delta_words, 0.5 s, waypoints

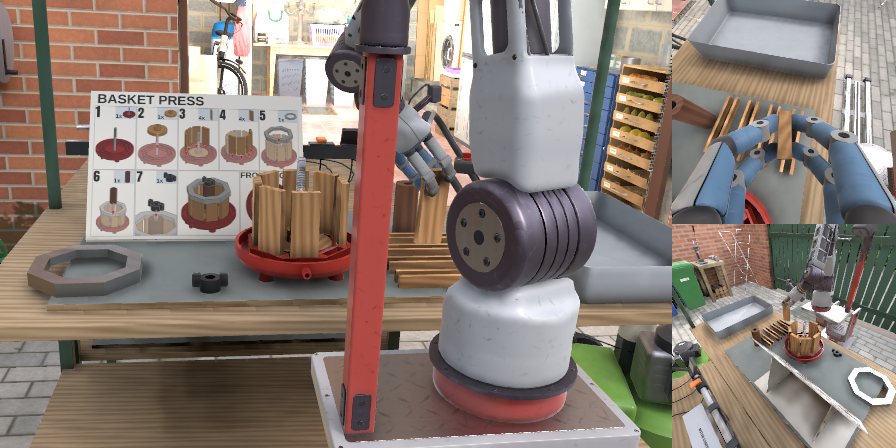R 179 277 1109, 58 77 25, 40 0 -92, 7, tips 19 -10 146, 18 13 146, -18 12 146, -18 -12 145. Base. Camera 472, 2 31 95, 100 -5 0

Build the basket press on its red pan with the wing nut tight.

R left 136 up 3 away 5 tipnear 2 ccw 26 tipleft 2 close 7t500530481i500458472m500459472r500538474 B500500500
